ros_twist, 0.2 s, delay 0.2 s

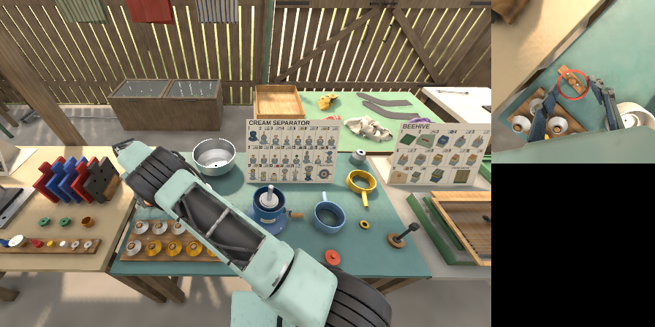R 482 536 50, 5 10 -99, 89 -46 0, 70. Base. Camera 0 136 766, 69 0 -73, 0 -100 0

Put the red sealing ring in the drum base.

twist: {linear: {x: -0.028, y: -0.238, z: 0.106}, angular: {x: 0.00, y: 0.00, z: 0.00}}
gripper: {position: 0.066}
cmd_vel: {linear: {x: 0.000, y: 0.000}, angular: {z: 0.00}}
